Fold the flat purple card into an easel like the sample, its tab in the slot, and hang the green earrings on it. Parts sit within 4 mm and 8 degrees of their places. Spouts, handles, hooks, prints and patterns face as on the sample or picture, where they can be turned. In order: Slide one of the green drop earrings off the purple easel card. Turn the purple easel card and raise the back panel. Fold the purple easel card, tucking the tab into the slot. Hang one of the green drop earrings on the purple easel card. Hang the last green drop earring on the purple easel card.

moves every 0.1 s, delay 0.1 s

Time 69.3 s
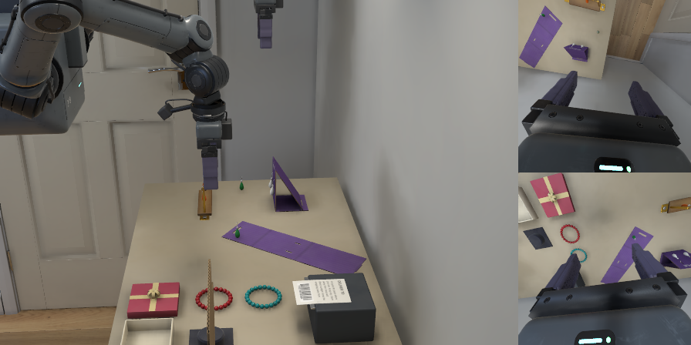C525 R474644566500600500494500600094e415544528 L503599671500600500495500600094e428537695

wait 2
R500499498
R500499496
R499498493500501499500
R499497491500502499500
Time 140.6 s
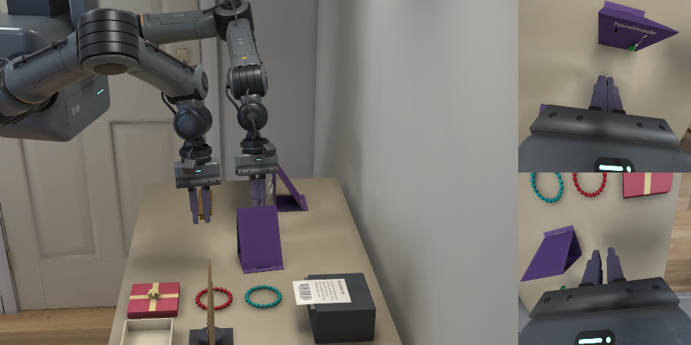C525 R467673569505598481401503486014e437563528 L499680597506594467402500481004e483588691

R494512494 L503498483
R497506498 L502499494500500500500
hold
L500500500
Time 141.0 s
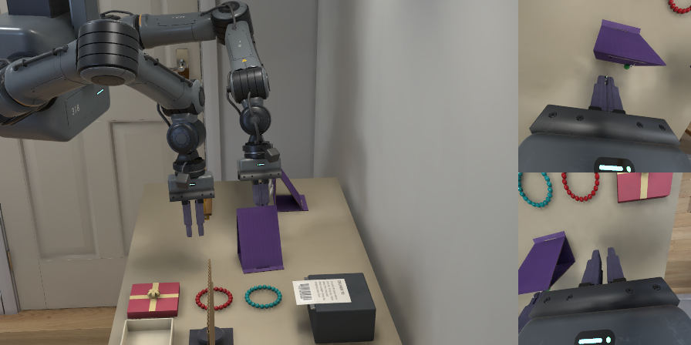C525 R464678566505598481401502486014e437567525 L501679590506594468402500481004e482588681

hold
hold
L501500499502501500500
L501500496504501501500
L501500492505501501500
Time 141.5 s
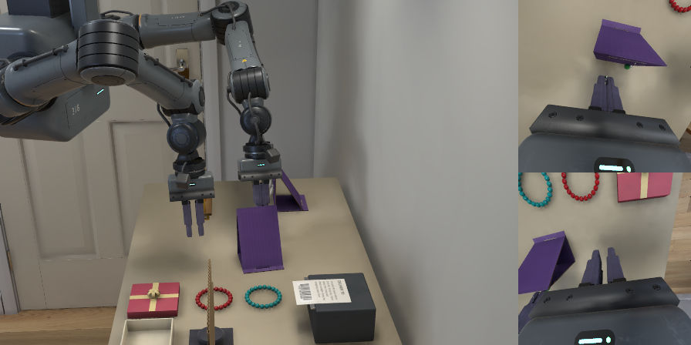C525 R464678566505598481401502486014e437567525 L501679590506595470402500482004e482588680

L502500490506502500500
L502499489506502500500
L502499489505501500500
L502500492
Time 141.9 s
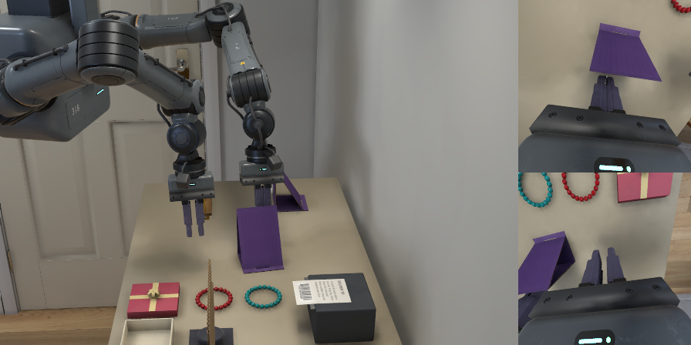C525 R464678566505598481401502486014e437567525 L502679585504598478401501485004e479587667

L501501495
L501502498
L500503499
L500504500
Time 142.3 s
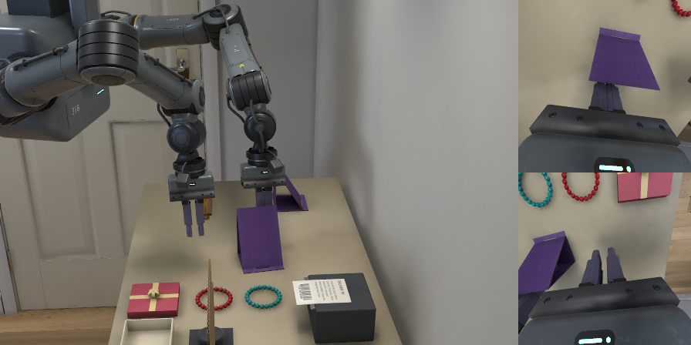C525 R464678566505598481401502486014e437567525 L502680583504598479401501485004e479587665

L500505500
L500504500
L499503500500500501510
hold
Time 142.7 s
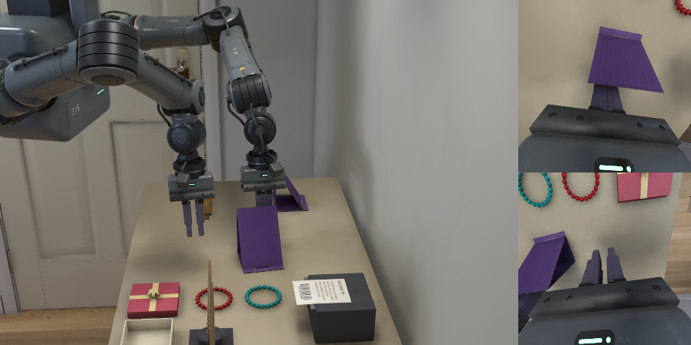C525 R464678566505598481401502486014e437567525 L502681583504598479401501485004e479588665

L500500500500500500500
hold
hold
hold
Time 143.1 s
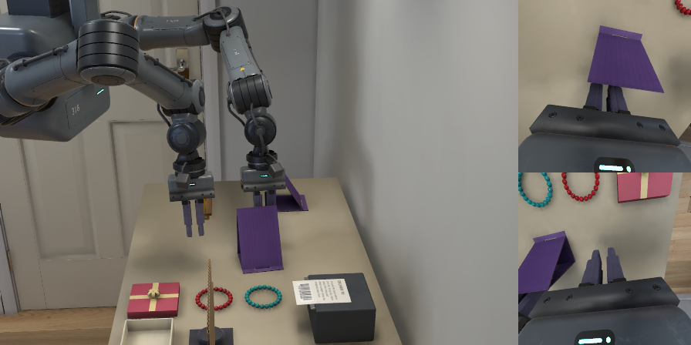C525 R464678566505598481401502486014e437567525 L502681583504598479401501485014e479588665

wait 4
L500500502
L499500504
L499499507
L498496512
L497491519499500500500
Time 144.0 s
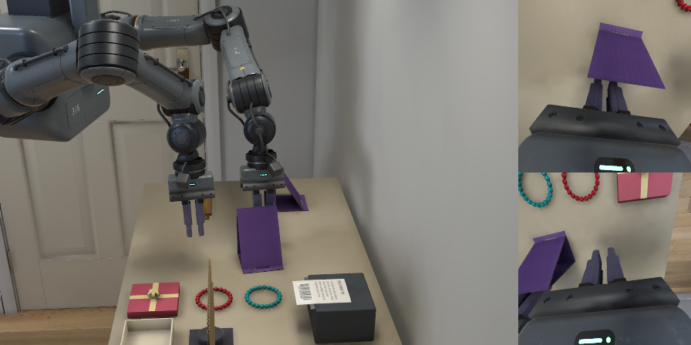C525 R464678566505598481401502486014e437567525 L501681585504598479401501485014e479588667

L496486525498500500536
L496480530496500499500
L495475532494500499500
L495475529493500499500e500485547
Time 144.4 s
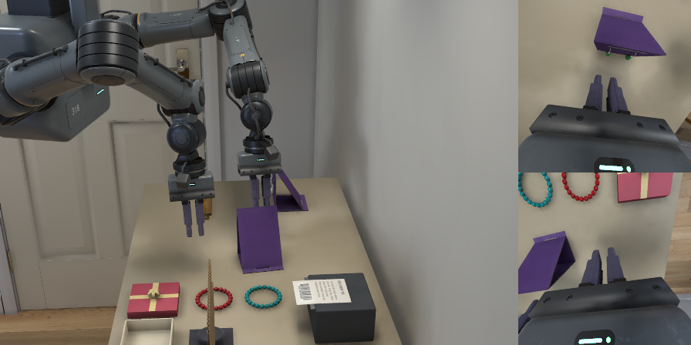C525 R464678566505598481401502486014e437567525 L500675595505597475401501485014e482584681

L496479524494500499500e498489541
L497485516495500500500e498496529
L498491509497500500500e498497518
L499496504
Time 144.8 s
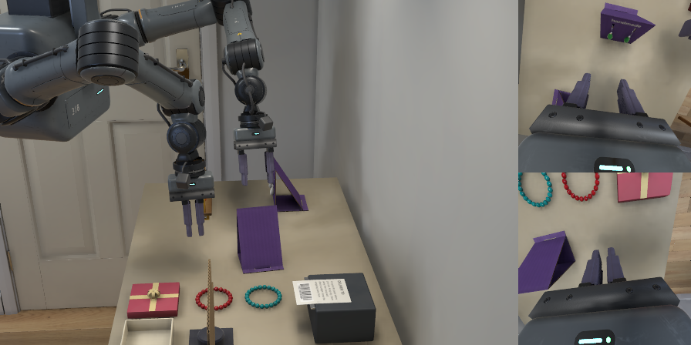C525 R464678566505598481401502486014e437567525 L498666606506594466401501484050e481579701

hold
hold
hold
hold
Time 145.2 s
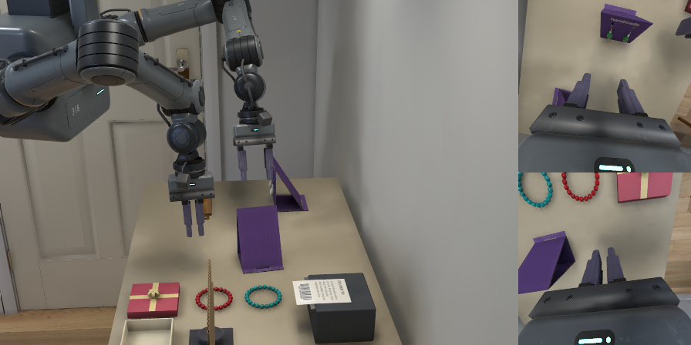C525 R464678566505598481401502486014e437567525 L498665607507594466401501484050e481579701

hold
hold
hold
hold
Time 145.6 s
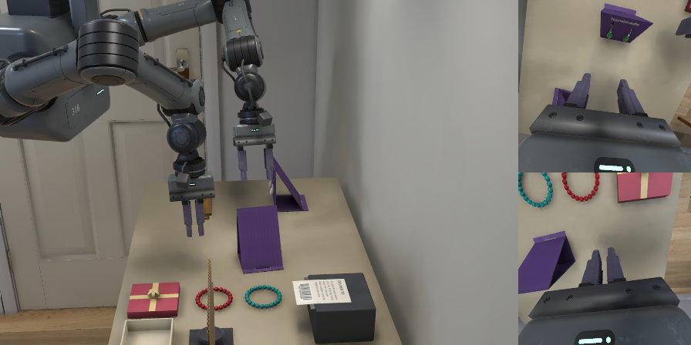C525 R464678566505598481401502486014e437567525 L498665607507594466401501484050e481579701

hold
hold
hold
hold
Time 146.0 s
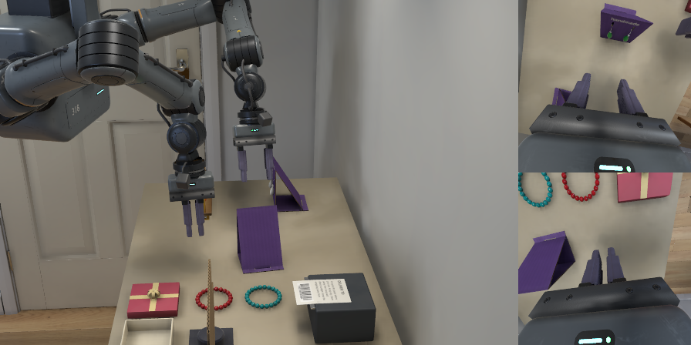C525 R464678566505598481401502486014e437567525 L498665607507594466401501484050e481579701

done
